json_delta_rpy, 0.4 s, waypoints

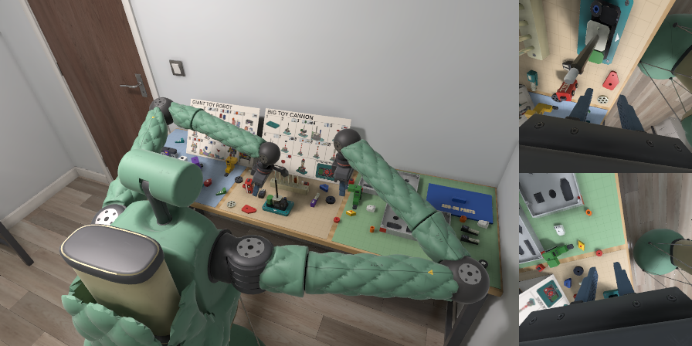R 514 -427 211, 0 0 -100, -100 9 0, 30. L 528 -70 119, 0 33 -94, -100 1 0, 45. Camera -435 -554 1058, 71 34 -62, 36 -93 -10

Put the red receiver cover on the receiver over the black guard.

{"right": {"position": {"x": 0.5, "y": 0.2, "z": 0.3}, "rotation": {"roll": -0.1, "pitch": 0.0, "yaw": 0.0}}, "left": {"position": {"x": -18.3, "y": 56.7, "z": -72.5}, "rotation": {"roll": 8.8, "pitch": -0.4, "yaw": -13.4}, "grip": 0.46}}
